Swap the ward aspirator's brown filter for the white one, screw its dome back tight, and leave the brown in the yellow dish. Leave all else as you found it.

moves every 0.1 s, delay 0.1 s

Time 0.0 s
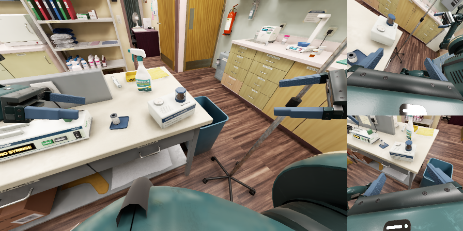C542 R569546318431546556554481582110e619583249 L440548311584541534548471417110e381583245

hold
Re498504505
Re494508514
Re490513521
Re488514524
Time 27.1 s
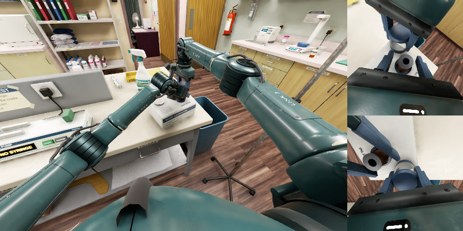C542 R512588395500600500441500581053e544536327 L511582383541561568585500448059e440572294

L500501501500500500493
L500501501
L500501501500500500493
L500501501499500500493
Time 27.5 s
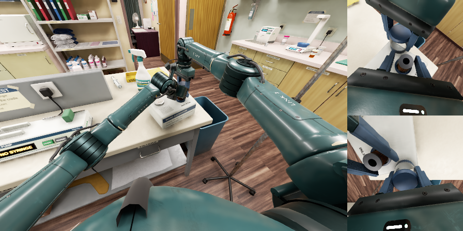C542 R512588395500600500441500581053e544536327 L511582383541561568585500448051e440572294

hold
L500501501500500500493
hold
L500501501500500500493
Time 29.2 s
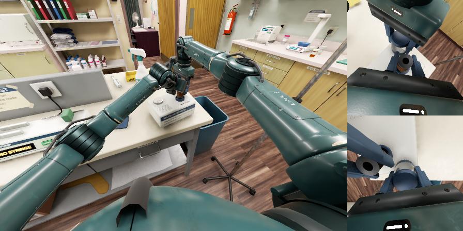C542 R511587394500600499441501581053e543535326 L510575382540563566586499448031e439566296

L461502481
L458506480
L464505481
L473505486
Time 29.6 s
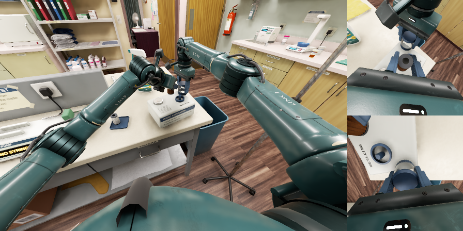C542 R512588395500600500441500581053e544536327 L496568375541561568585500448031e425568293

L486504493
L495503499
L500502501
hold
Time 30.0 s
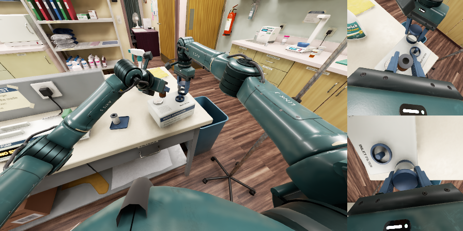C542 R512588395500600500441500581053e544536327 L489569371541561567585500448031e418571290

L498501500500499500500
L487501498500496500500
L474502494500492500500
L462505490500488500500
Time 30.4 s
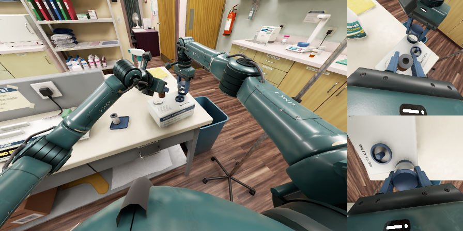C542 R512588395500600500441500581053e544536327 L487569370540561568586500450031e416571289

L455511487500485500500
L456523488499484500500
L461534490499484500500
L466541491500484500500
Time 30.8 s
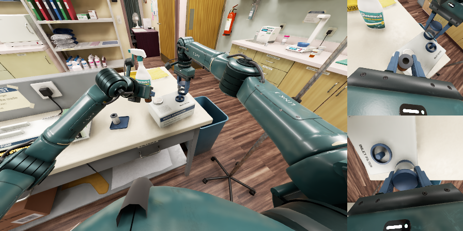C542 R512588395500600500441500581053e544536327 L470573365526561575595500467031e406576282

L469542491500485500500
L477541494500489500500
L485538496500492500500
L493534499
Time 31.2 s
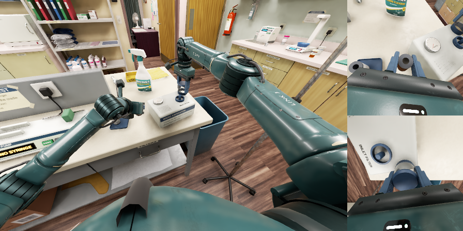C542 R512588395500600500441500581053e544536327 L458590361511561578599500487031e401585272

L498528500
L500522501
L501516501
L500508501
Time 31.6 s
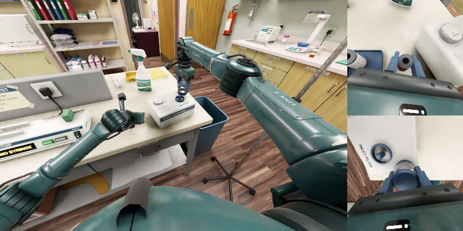C542 R512588395500600500441500581053e544536327 L456602361508561579600500490031e401590267

hold
hold
L500502501499500500516
L500500500
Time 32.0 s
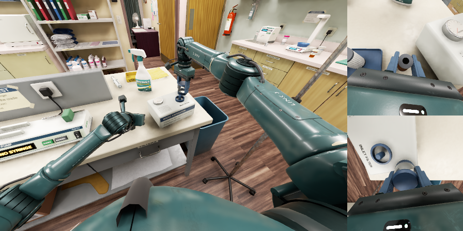C542 R512588395500600500441500581053e544536327 L456603361508561579600500490032e402590266

L500488496
L499476491
L495465486
L490462481500498500519
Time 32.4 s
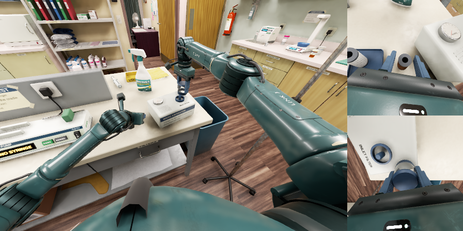C542 R512588395500600500441500581053e544536327 L455597358508561579600500490047e399588267

L476469478500495500500
L463479478499491500500
L455487478499489500500
L455490479500489500500
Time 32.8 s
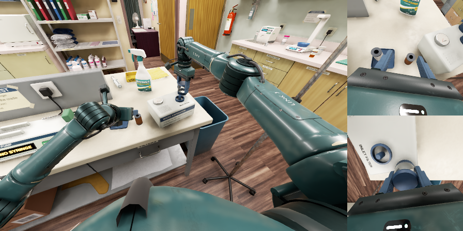C542 R512588395500600500441500581053e544536327 L446586350503561579600500497066e393585264

L462497484500491500500
L471505491500493500500
L483516499499496500500
L493521504
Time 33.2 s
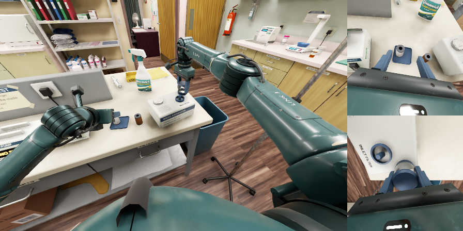C542 R512588395500600500441500581053e544536327 L431584342493561579600500510066e385583254

L499516505
L500507503
hold
hold
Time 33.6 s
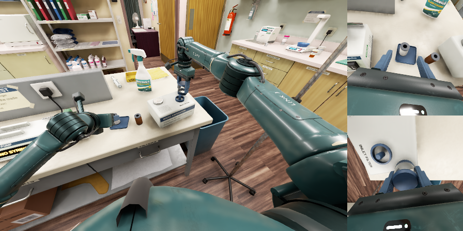C542 R512588395500600500441500581053e544536327 L429589343492562578599500511066e385584251

L499509512
L497518523
L496525531
L496526533500500501500
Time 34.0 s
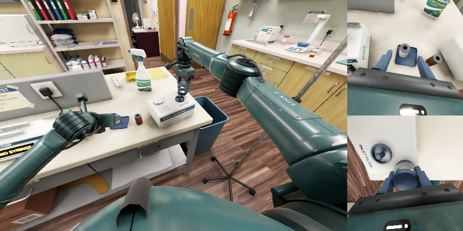C542 R512588395500600500441500581053e544536327 L428593348492562578599499511066e387586253

L497524531
L497519525
L498511515
hold
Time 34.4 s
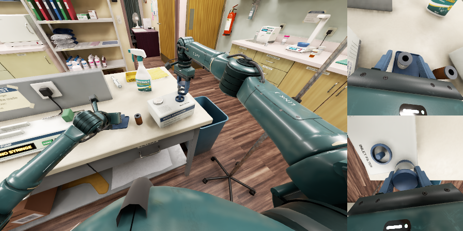C542 R512588395500600500441500581053e544536327 L426602360491562578599500511066e391588257

L500501501
L500501501500500500494
L500501501
L500501501500500500494
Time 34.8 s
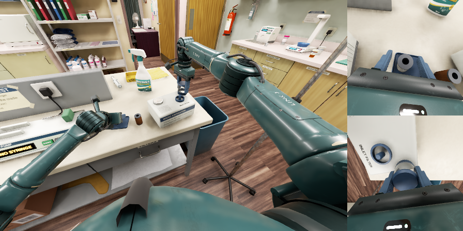C542 R512588395500600500441500581053e544536327 L426603361491561578599500511063e392588258

L501501501500500500494
L500501501500500500494
L500501501500500500494
L500501501500500500494
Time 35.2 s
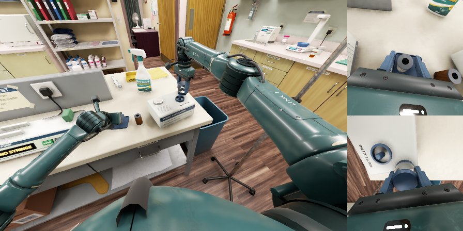C542 R512588395500600500441500581053e544536327 L426603361491561579599500511051e392588258

L500500501499500500494
L501500501499500500494
L500501501500500500494
L500501501500500500494
